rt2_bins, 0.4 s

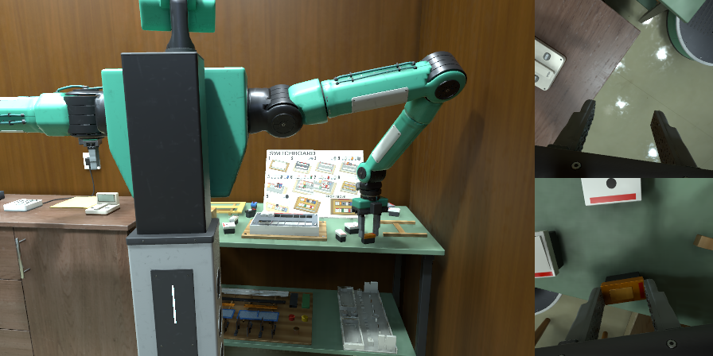R 254 -551 35, -1 1 -100, 29 -96 -1, 44. L 440 412 257, 0 0 -100, -96 -27 0, 62. Base. Camera -892 -184 459, 98 -3 -20, -3 -100 -2

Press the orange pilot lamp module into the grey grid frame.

0 128 128 141 128 128 128 190 128 128 128 128 128 128 112 128 128 128
